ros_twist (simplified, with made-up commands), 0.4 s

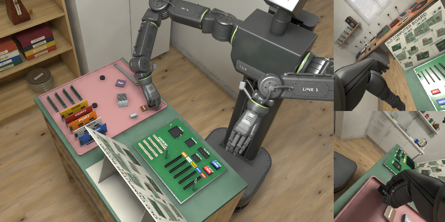R 378 -337 37, 0 -1 -100, 28 96 -1, 13, tips 13 24 105, 20 50 105, 6 49 106, -8 34 51, -18 34 46. L 514 111 331, 0 0 -100, -100 0 0, 81, tips 13 10 103, 18 -89 104, 3 -90 105, -11 -90 102, -24 -88 86. Base. Camera 1149 266 1202, -52 -36 -78, -61 79 4

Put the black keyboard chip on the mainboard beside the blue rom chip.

right_twist: {linear: {x: 0.149, y: 0.179, z: 0.002}, angular: {x: -0.01, y: 0.00, z: -1.02}}
right_gripper: {position: 0.000}
right_thumb: {thumb_x: 0.000, thumb_y: 0.000, thumb_z: 0.000}
right_index: {index_x: 0.000, index_y: 0.000, index_z: 0.000}
right_middle: {middle_x: 0.000, middle_y: 0.000, middle_z: 0.000}
right_ring: {ring_x: 0.000, ring_y: 0.000, ring_z: 0.000}
right_little: {little_x: 0.000, little_y: 0.000, little_z: 0.000}
left_twist: {linear: {x: 0.001, y: 0.001, z: 0.000}, angular: {x: 0.00, y: 0.00, z: 0.00}}
left_gripper: {position: 0.081}
left_thumb: {thumb_x: 0.000, thumb_y: 0.000, thumb_z: 0.000}
left_index: {index_x: 0.000, index_y: 0.000, index_z: 0.000}
left_middle: {middle_x: 0.000, middle_y: 0.000, middle_z: 0.000}
left_ring: {ring_x: 0.000, ring_y: 0.000, ring_z: 0.000}
left_little: {little_x: 0.000, little_y: 0.000, little_z: 0.000}
cmd_vel: {linear: {x: 0.000, y: 0.000}, angular: {z: 0.000}}
